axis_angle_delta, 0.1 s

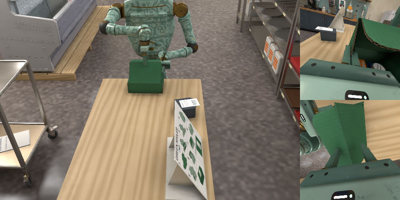R 494 -16 206, 8 -1 -100, 100 -6 8, 64. L 497 93 117, 100 -7 -7, -7 -100 -2, 2. Base. Camera 2307 120 1176, -81 -5 -58, -4 100 -4

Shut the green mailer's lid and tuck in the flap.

right position: 0.4 -0.1 -2.2; rotation: -0.87 -0.50 0.00 0.5; gripper: 6.0
left position: 0.1 0.0 0.2; rotation: 0.07 0.86 0.50 0.8; gripper: 0.0
base: 0.0 0.0 0.0
